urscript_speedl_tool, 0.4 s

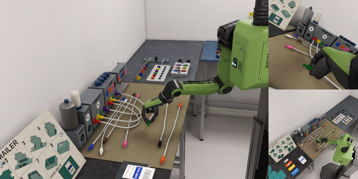R 32 799 1283, -13 99 -7, -95 -11 30, 8, tips 15 35 124, 24 59 125, 7 58 125, -10 41 57. Base. Camera 1720, -3 43 90, 100 6 0

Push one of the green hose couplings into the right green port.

speedl(in_tool([0.199, 0.136, -0.157, -0.08, 0.51, 0.41]), a=5)
rq_move(255)
set_thumb([0.000, 0.000, 0.000])
set_index([0.000, 0.000, 0.000])
set_middle([0.000, 0.000, 0.000])
set_ring([-0.003, 0.003, -0.003])
set_base([0.000, 0.000, 0.000])
